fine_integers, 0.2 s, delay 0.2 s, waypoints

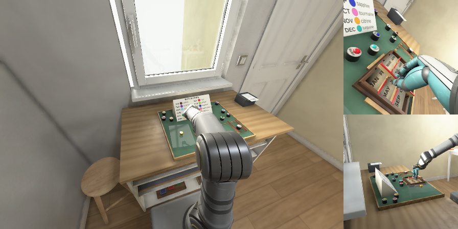R 421 -194 67, 7 -9 -99, 1 -100 9, 0, tips 13 33 104, 18 44 105, 4 45 105. Base. Camera 22 134 569, 75 -22 -63, -28 -96 0
42110,-19422,6659,30516,248,987,0,1280,3323,10377,1805,4403,10463,399,4489,10493,0,0,0

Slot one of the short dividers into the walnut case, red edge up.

42245,-19670,6259,30663,-85,708,79,1381,4317,10031,1729,3747,10181,408,4093,10298,78,-41,7
